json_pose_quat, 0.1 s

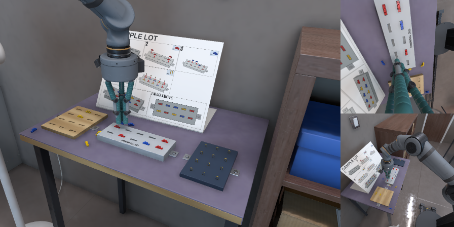R 653 -161 54, 0 0 -100, -86 -50 0, 8. Base. Camera 88 -580 441, 81 37 -46, 43 -90 4
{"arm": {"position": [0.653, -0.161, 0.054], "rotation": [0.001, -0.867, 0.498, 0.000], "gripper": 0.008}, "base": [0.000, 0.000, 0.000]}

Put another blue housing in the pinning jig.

{"arm": {"position": [0.652, -0.183, 0.053], "rotation": [0.000, -0.868, 0.497, -0.001], "gripper": 0.006}}
